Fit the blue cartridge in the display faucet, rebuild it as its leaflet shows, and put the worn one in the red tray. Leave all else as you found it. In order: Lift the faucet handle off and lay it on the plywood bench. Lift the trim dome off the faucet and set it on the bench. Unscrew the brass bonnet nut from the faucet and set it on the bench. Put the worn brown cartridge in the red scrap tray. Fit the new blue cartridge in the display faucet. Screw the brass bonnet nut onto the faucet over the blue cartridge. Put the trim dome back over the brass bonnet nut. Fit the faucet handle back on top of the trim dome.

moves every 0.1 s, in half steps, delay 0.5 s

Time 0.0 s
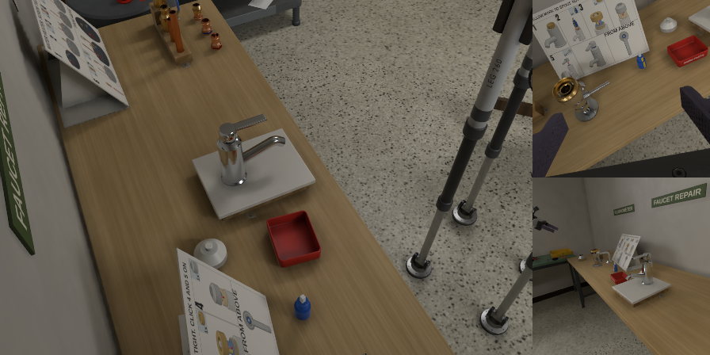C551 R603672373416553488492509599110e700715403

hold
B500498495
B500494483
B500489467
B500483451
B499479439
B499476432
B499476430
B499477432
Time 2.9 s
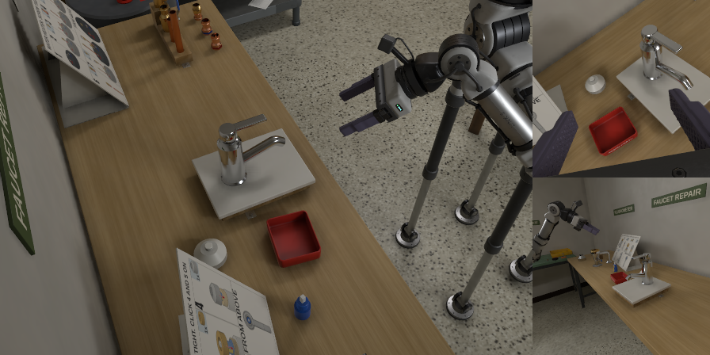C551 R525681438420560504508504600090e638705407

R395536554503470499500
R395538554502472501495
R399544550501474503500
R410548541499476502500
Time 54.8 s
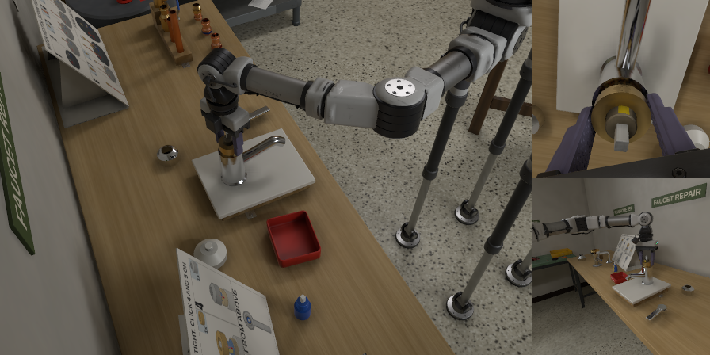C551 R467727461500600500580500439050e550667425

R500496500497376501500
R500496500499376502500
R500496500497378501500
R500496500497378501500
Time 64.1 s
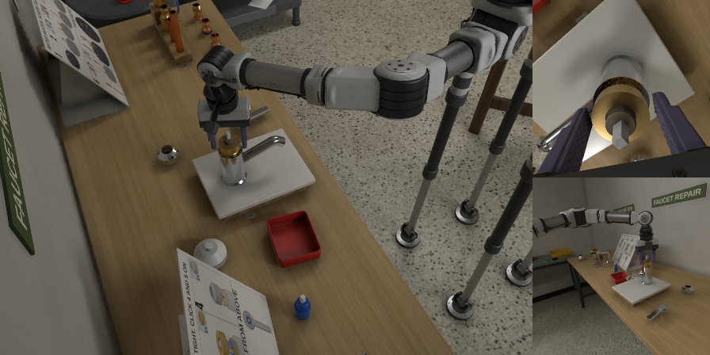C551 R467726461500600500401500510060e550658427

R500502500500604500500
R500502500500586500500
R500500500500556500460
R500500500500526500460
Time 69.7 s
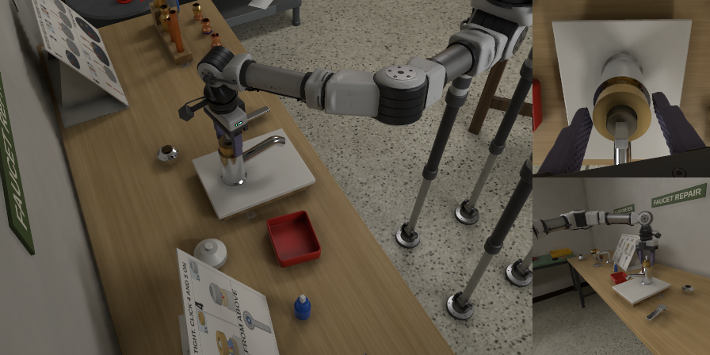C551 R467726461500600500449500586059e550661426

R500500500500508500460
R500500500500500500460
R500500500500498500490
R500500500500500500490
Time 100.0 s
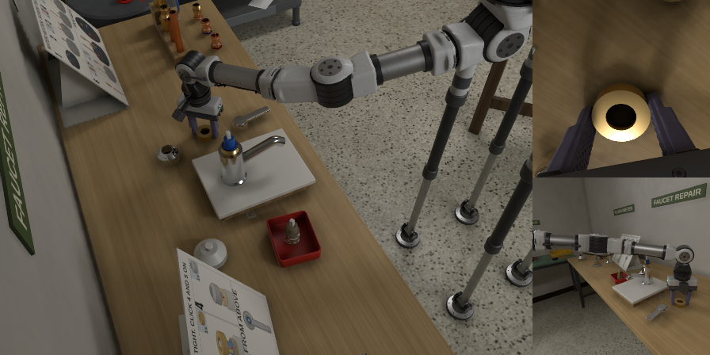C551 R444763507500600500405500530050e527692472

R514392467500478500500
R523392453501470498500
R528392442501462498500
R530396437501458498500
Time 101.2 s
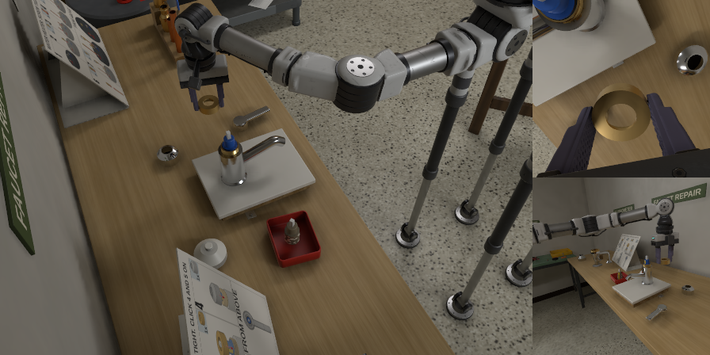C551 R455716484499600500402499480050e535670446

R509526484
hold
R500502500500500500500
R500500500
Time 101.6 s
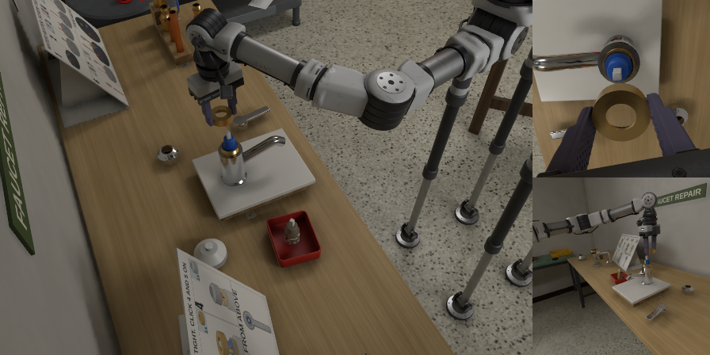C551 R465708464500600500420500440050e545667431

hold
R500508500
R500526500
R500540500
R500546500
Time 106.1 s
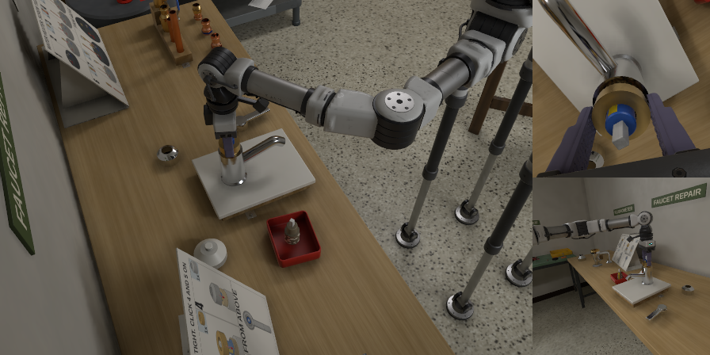C551 R467726461499600501499501400050e550674425

hold
R500504500498500499510
hold
hold
hold
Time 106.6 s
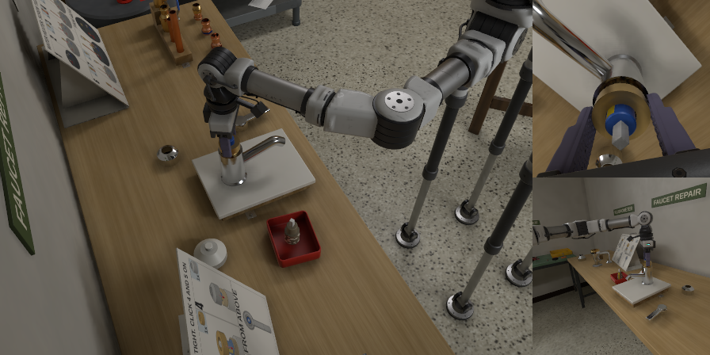C551 R467726461500600501486501401050e550674425

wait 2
R500498500500486500500
R500498500500460500500e498506499
R500500500500430500500
R500502500498404499500
R500500500498388499500
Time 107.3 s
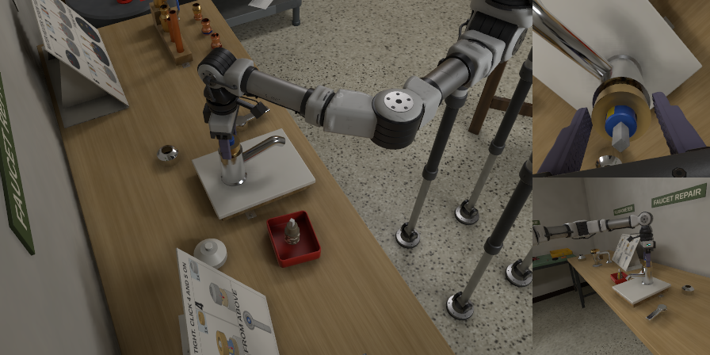C551 R467727461500600500486500401060e550674425

R500498500499380502500
R500500500499378502500
R500500500500378500500
R500500500500378500500
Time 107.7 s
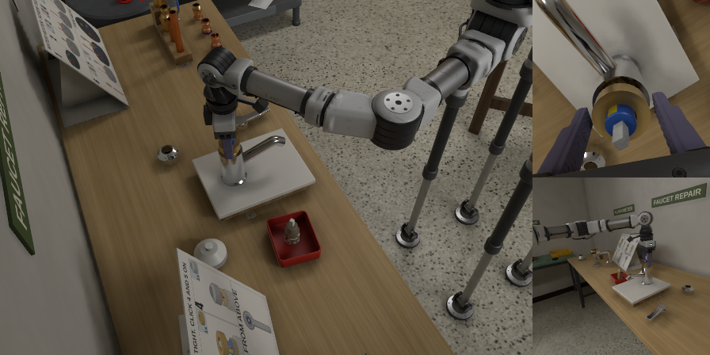C551 R467727461500600500511500401060e550675425

R500500500499376502500e498506499
R500500500497376501500
R500500500500378500500
R500500500500378500500
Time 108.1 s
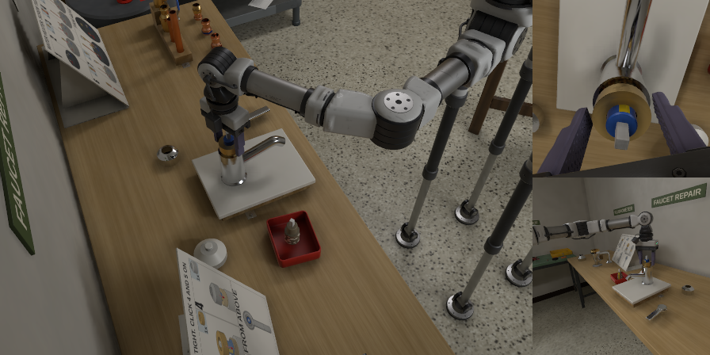C551 R467727461500600500580500440060e550674425

R500500500499378502500
R500500500499378502500
R500500500500378500500
R500500500500376500500
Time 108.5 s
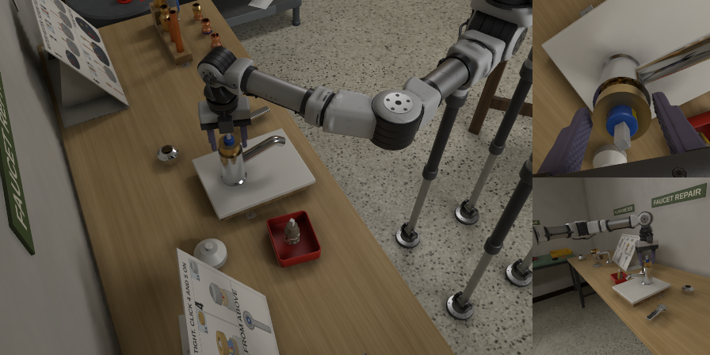C551 R467727461500600500598500521060e550675425

R500500500498376499500
R500498500497378501500
R500500500499378502500
R500500500499378502500
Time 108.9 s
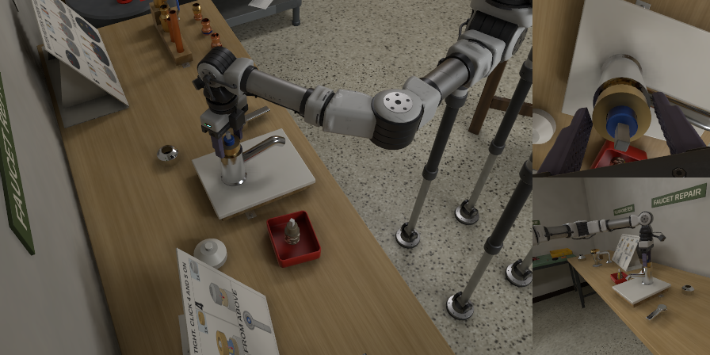C551 R467727461500600500548500588060e550674425

R500500500500378500500
R500498500500378500500
R500500500500378500500
R500500500498378499500
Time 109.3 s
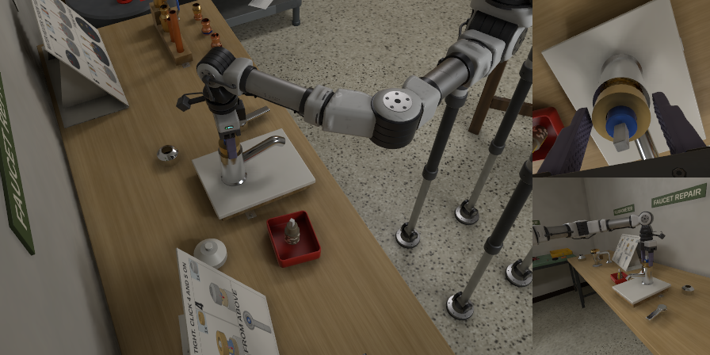C551 R467726461500600500465500594060e550674425

R500500500498380499500
R500498500497392501500
R500500500499412502500
R500500500500440500460
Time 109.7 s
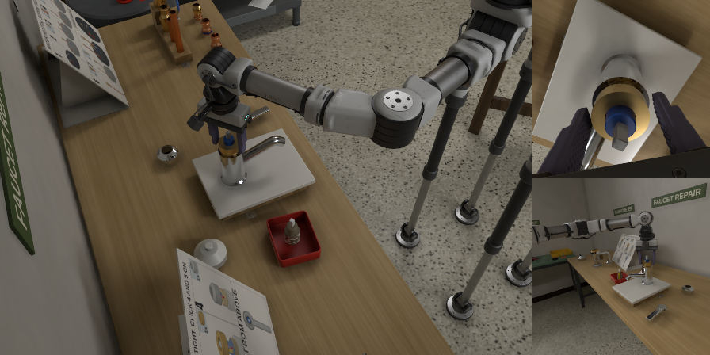C551 R467726461500600500407500536060e550674425

R500500500500472500460
R500500500500492500460
R500500500500500500460
R500500500500500500490
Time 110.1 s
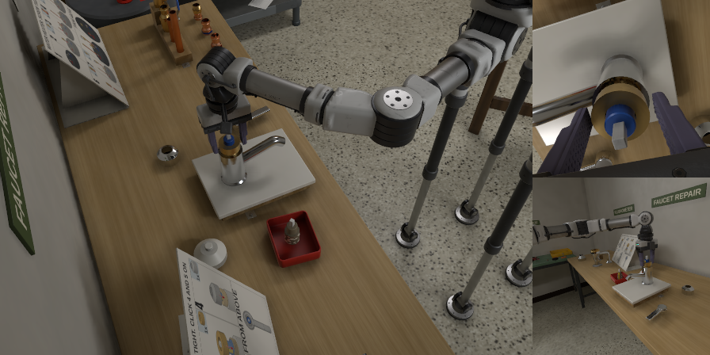C551 R467726461500600500410500456060e550673425

R500500500500500500490
R500500500500500500490
hold
hold
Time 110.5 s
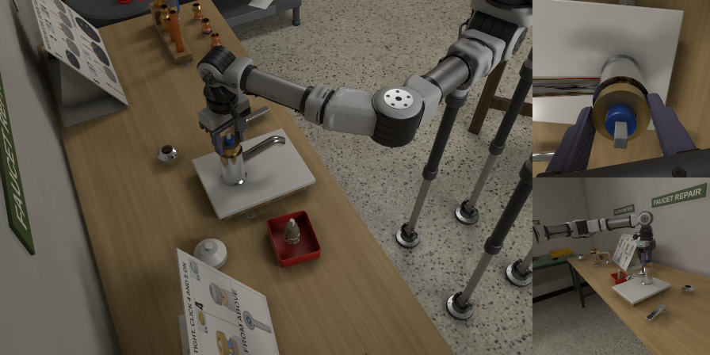C551 R467726461500600500425500434050e550673425

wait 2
R500500500500528500500
R500500500500556500500
R500500500502586501500
R500500500503606499500
R500500500501618498500
R500500500501622498500
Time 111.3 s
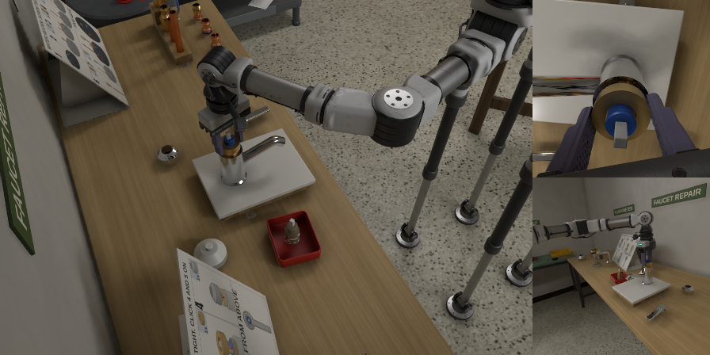C551 R467726461500600500422500438050e550673425

R500500500501622498500
R500500500501624498500
R500500500501624498500
R498500499501622498500
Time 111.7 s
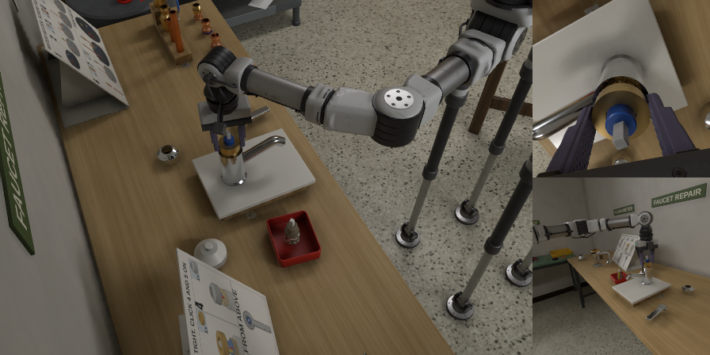C551 R467726461500600500400500492050e550673425

R498500499501622498500
R498500499501622498500
R498500499500624500500
R498500499500624500500
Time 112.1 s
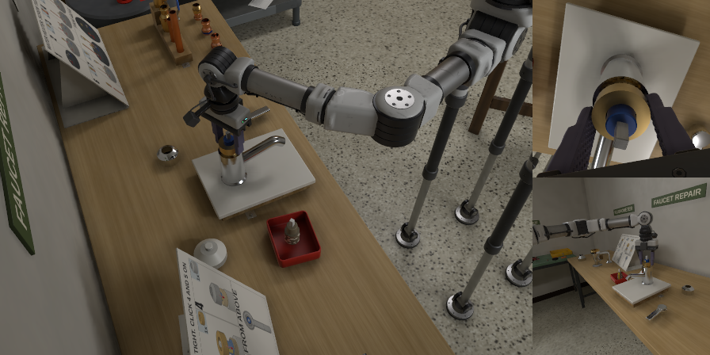C551 R467726461499600500428500570050e550672425

R498500499501622498500e497524501
R497500501501622498500
R497500501501622498500
R499500502503624499500
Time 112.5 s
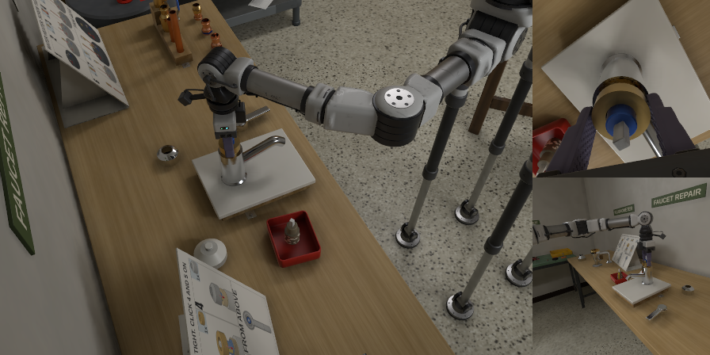C551 R467727461500600500505500600050e550672425

R499500502503624499500
R499500502501624498500
R500500500501622498500
R500500500502622496500
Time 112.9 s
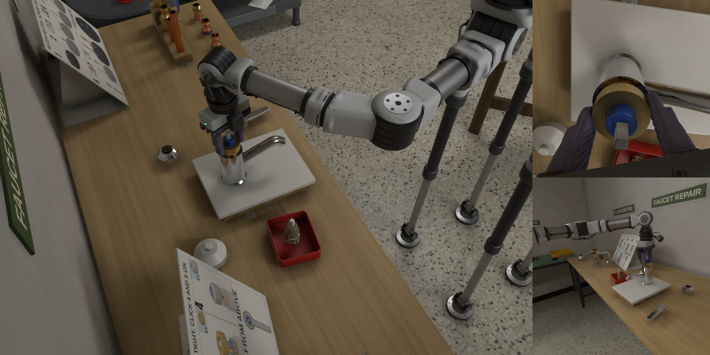C551 R467727461500600499579500561050e550675425

R500500500502622496500
R500502500501622498500
R500502500499622497500e497504503
R500502500498618499500
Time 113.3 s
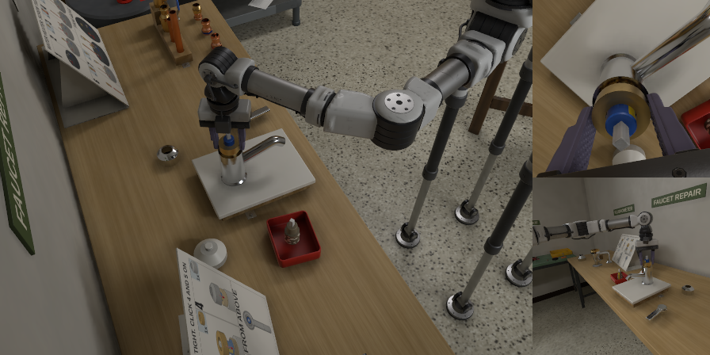C551 R467727461499600500598501480050e550674425

R500502500500598500500
R500502500498574499500
R500500500498544499500
hold
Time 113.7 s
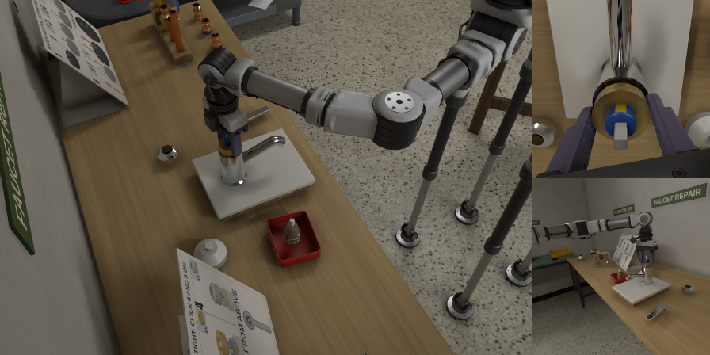C551 R467727461499600501550501413050e550674425

hold
hold
R500500500500500500510
hold
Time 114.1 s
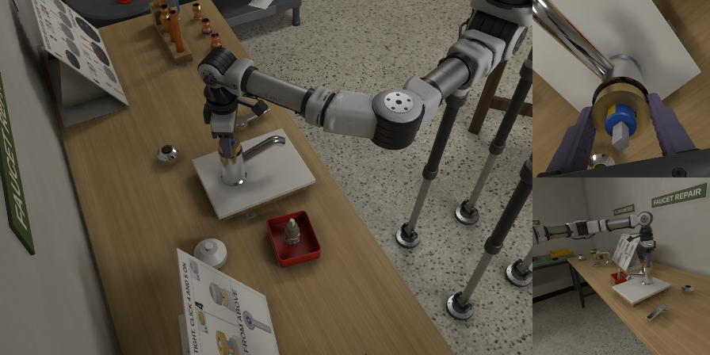C551 R467727461500600500489500401050e550674425

hold
hold
R500500500500486500500
R500500500500460500500
R500500500498428499500
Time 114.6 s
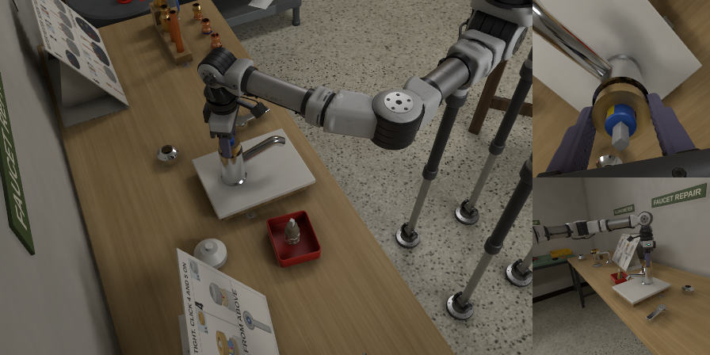C551 R467727461500600501485501401050e550674425

R500500500498402499500
R500500500500388500500e498506499
R500500500499380502500
R500500500499378502500
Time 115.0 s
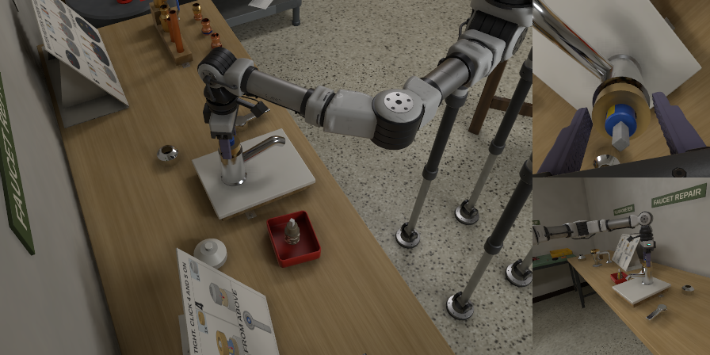C551 R467727461500600500492500400060e550674425

R500500500499378502500
R500500500500378500500
R500500500500378500500
R500500500500378500500
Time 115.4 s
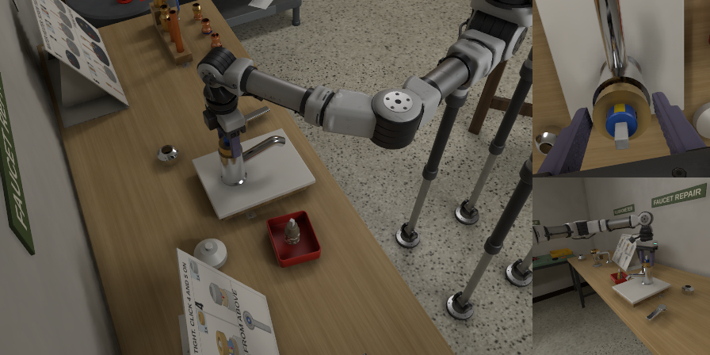C551 R467727461500600500557500418060e550674425

R500500500500376500500
R500500500500376500500
R500500500497378501500
R500500500497378501500
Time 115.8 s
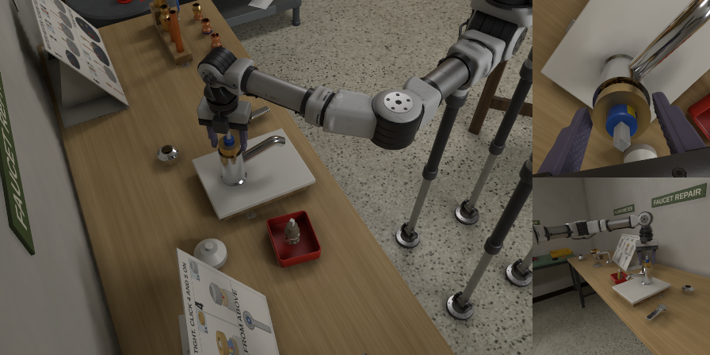C551 R467727461500600500599500489060e550674425

R500500500499378502500
R500500500500378500500
R500500500500378500500
R500500500500376500500
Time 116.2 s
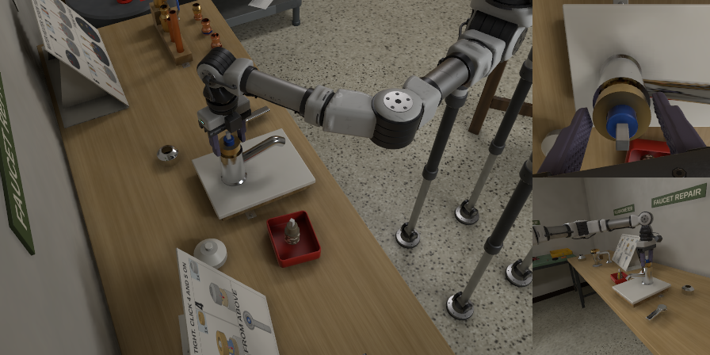C551 R467727461500600500573500568060e550674425

R500500500499376502500
R500498500497378501500
R500498500498378499500
R500500500500378500500
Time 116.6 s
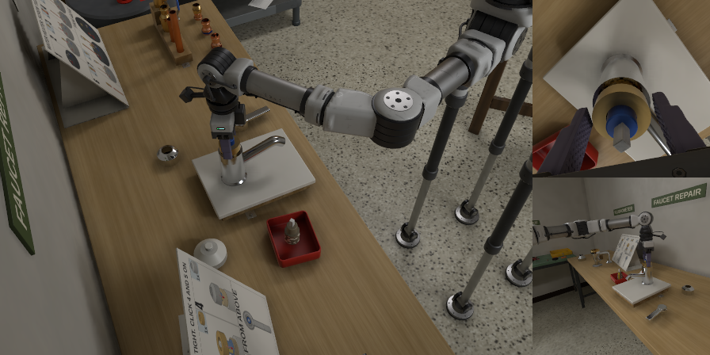C551 R467727461500600500497500600060e550674425

R500500500499378502500
R500500500499378502500
R500500500500380500500
R500502500500392500500
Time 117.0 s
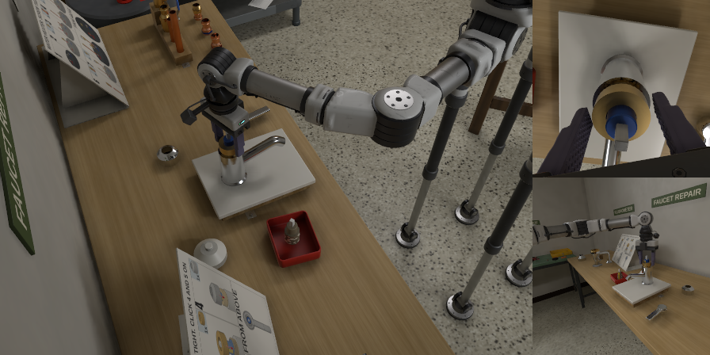C551 R467727461500600500422500563060e550673425

R500500500498412499500
R500500500498440499460
R500500500500472500460
R500500500500492500460
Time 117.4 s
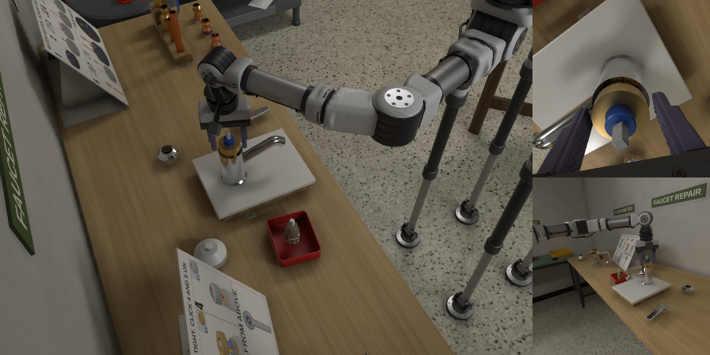C551 R467727461500600500401500483060e550672425

hold
Re500544500
R500500500500502500460
R500500500500500500490
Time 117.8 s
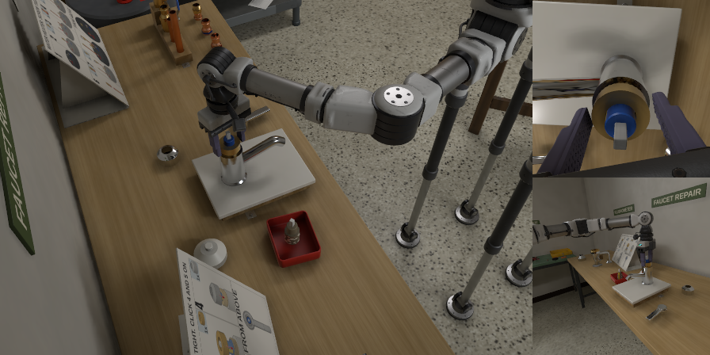C551 R467727461500600500425500434060e550672425

R500500500500500500490
R500500500500500500490
hold
hold
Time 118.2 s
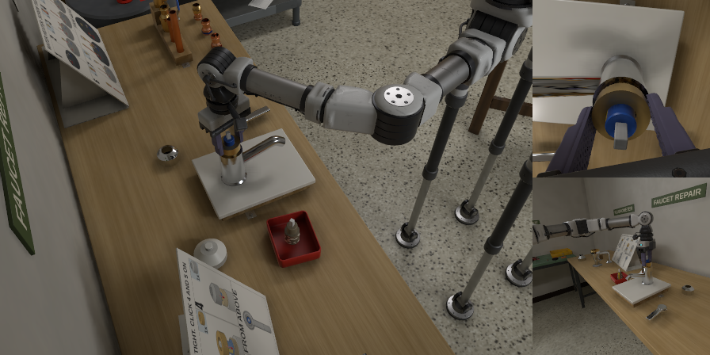C551 R467727461500600500425500434049e550672425

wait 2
R500500500500528500500
R500500500500556500500
R500500500502586501500
R500500500503606499500
R500500500501618498500
R500500500501622498500
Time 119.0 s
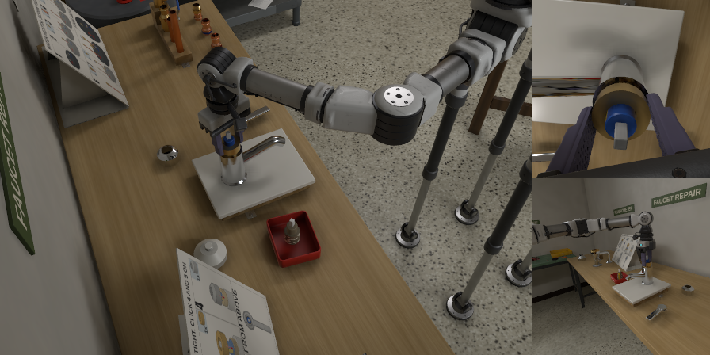C551 R467727461500600500425500434049e550672425

R500500500501622498500
R500500500501622498500
R500500500501624498500
R500500500501624498500
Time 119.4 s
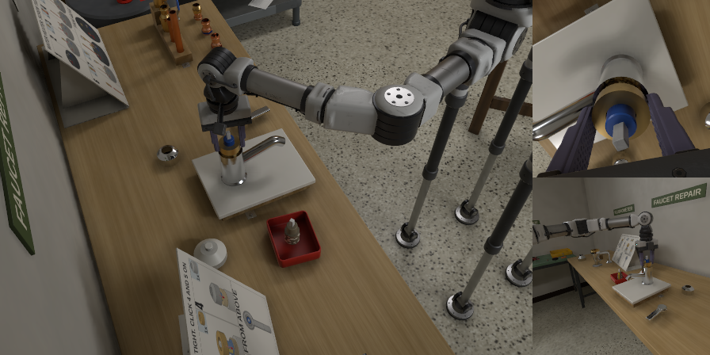C551 R467727461500600500400500492049e550672425

R500502500501622498500
R498502499501622498500
R498502499501624498500
R498502499500624500500
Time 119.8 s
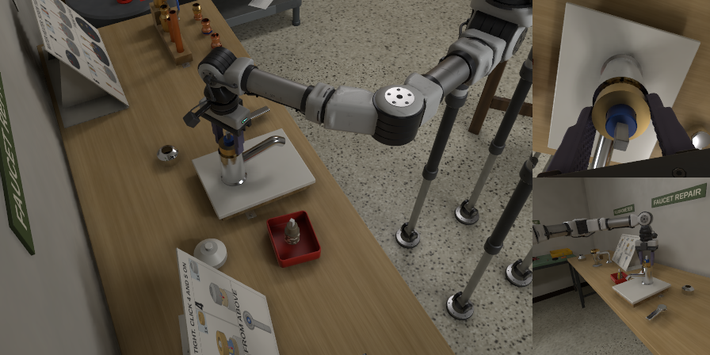C551 R467727461500600500428500569049e550672425

R500502500502622501500
R500502500503622499500
R499502502501622498500
R499502502501624498500
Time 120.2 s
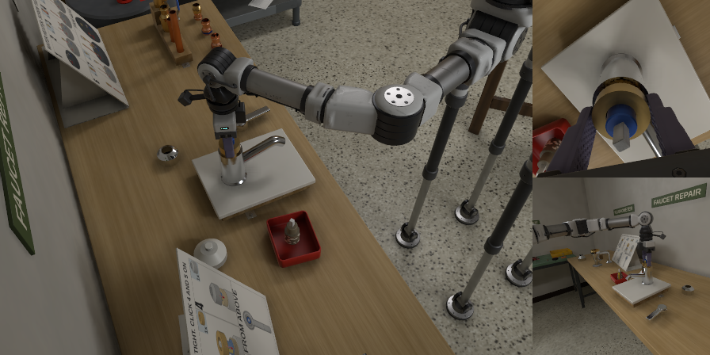C551 R467727461500600500505500600049e550672425

R500502500501624498500
R500502500501624498500
R500502500502622496500
R500502500502622496500
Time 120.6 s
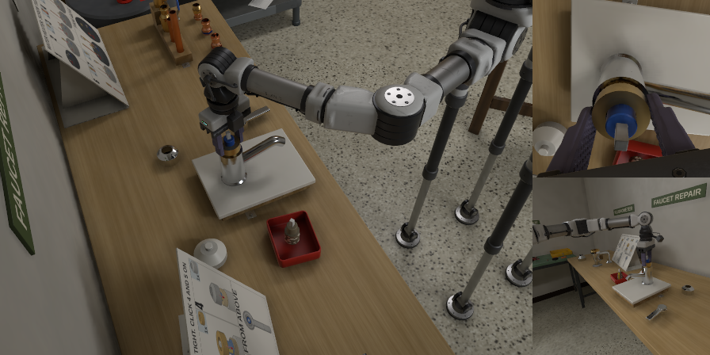C551 R467727461500600499579501561049e550671425

R500502500501622498500e495526502
R500502500499622497500
R500502500499622497500
R500502500499616497500
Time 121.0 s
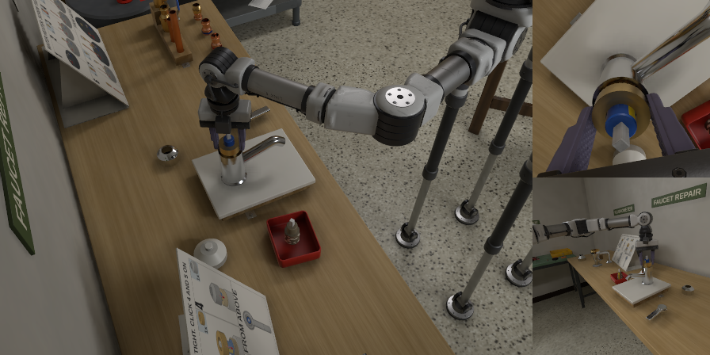C551 R467727461499600500598501480049e550671425

R500502500498598499500
R500502500498576499500
R500502500500544500500
hold
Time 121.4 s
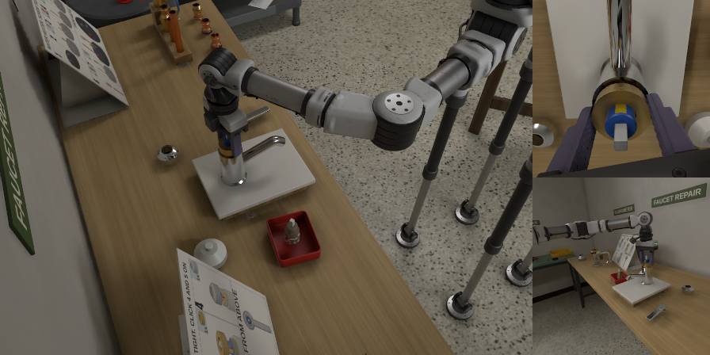C551 R467727461499600501550501413049e550675425

hold
hold
R500502500498500499511
hold
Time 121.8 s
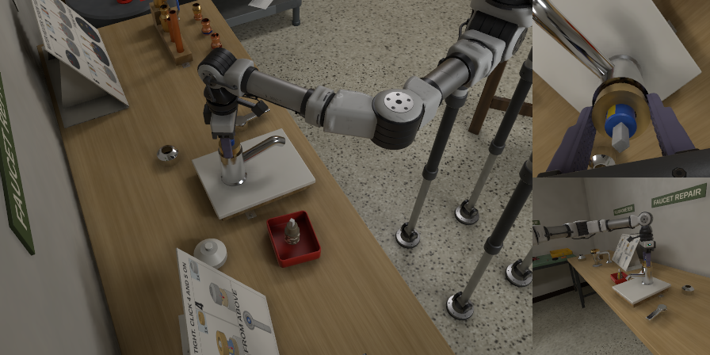C551 R467727461500600501489500401049e550674425

hold
hold
hold
hold
R500498500500486500500
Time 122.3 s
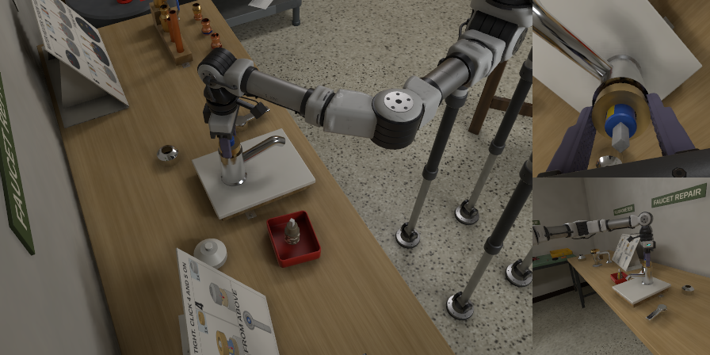C551 R467727461500600500485500401049e550674425

R500500500500460500500
R500500500500430500500e501506498
R500500500499404502500
R500500500499386502500
R500500500500380500500
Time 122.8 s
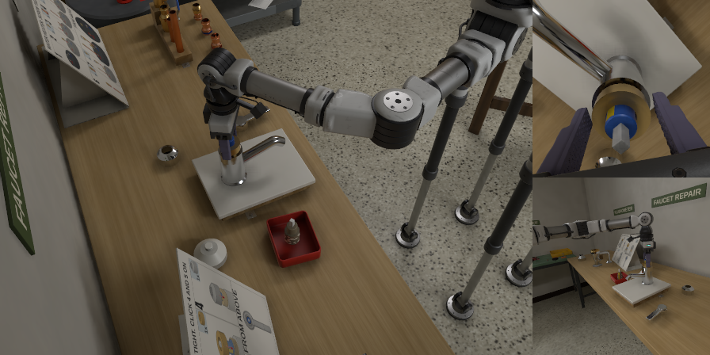C551 R467727461500600500486500401060e550674425

R500500500500378500500
R500500500500378500500
R500500500499376502500
R500500500499376502500
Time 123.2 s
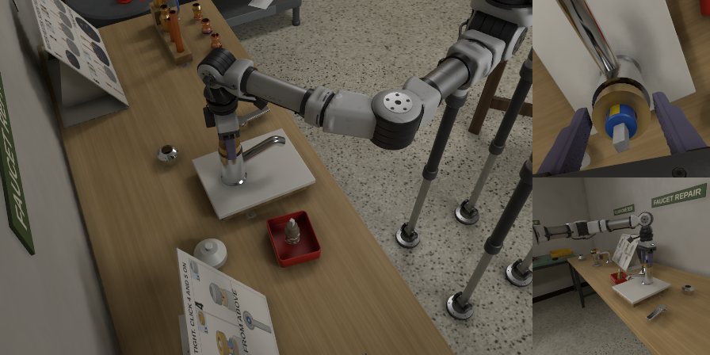C551 R467727461500600500529500404060e550675425

R500500500498378499500e498508499
R500500500500378500500
R500500500500378500500
R500498500499378502500
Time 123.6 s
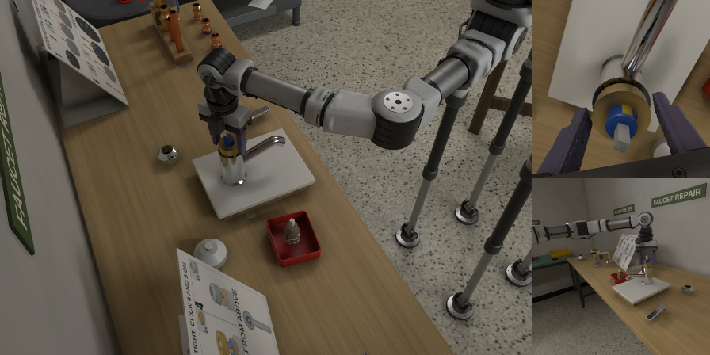C551 R467727461500600500591500458060e550674425

R500498500499378502500
R500500500500376500500
R500500500500376500500
R500500500498378499500
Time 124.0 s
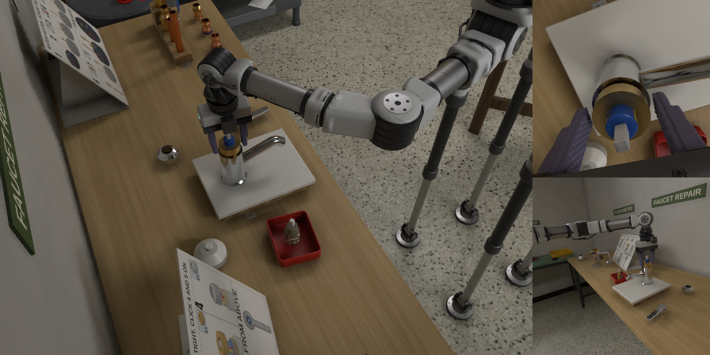C551 R467727461500600500591500541060e550675425

R500500500498378499500
R500500500500378500500
R500500500499378502500
R500500500497378501500
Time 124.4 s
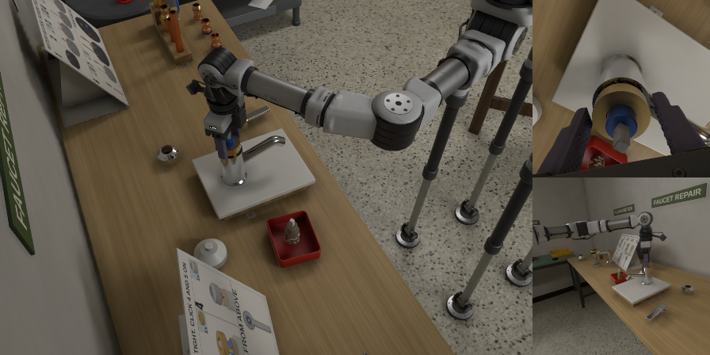C551 R467727461500600500528500596060e550675425

R500500500498378499500
R500500500500376500500
R500500500499378502500
R500500500497380501500
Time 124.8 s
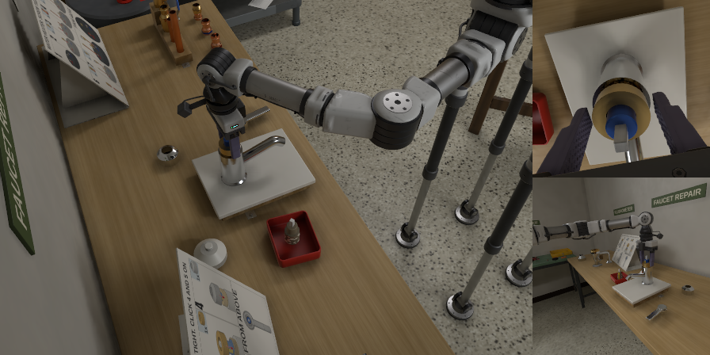C551 R467727461500600500446500584060e550675425

R500500500500392500500
R500500500500412500500
R500500500500442500460
R500500500500472500460
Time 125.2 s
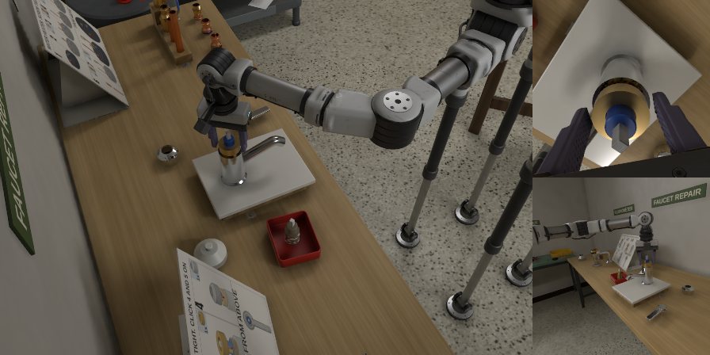C551 R467727461500600500400500504060e550674425

R500500500500492500460
hold
hold
R500500500500500500460
